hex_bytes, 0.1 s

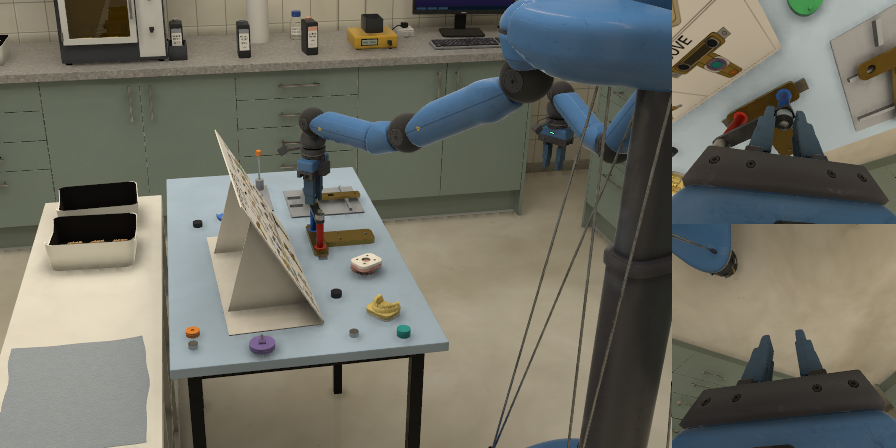R 666 959 2484, 0 100 0, -70 0 71, 33. L -61 954 2210, 0 100 0, 47 0 88, 28. Base. Camera 1065, 0 42 91, 100 0 0

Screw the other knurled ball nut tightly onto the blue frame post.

800800800800800800A658048027FF80080080095A800800800
